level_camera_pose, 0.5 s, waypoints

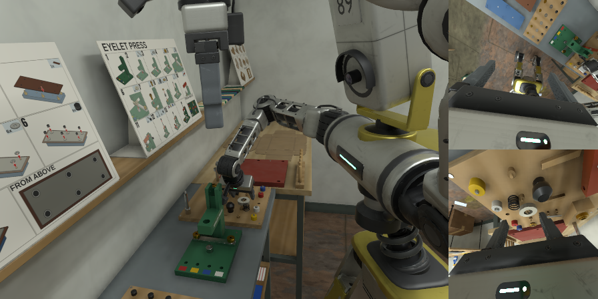R 28 533 924, 21 81 54, -94 0 35, 64. L -21 81 383, 0 100 0, -4 0 100, 110. Base. Camera 1429, -3 35 94, 100 8 0
R507633481521581554406500535064 L495520346500600500496500600110 B500500500

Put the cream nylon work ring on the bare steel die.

R506639487523579557407500537064
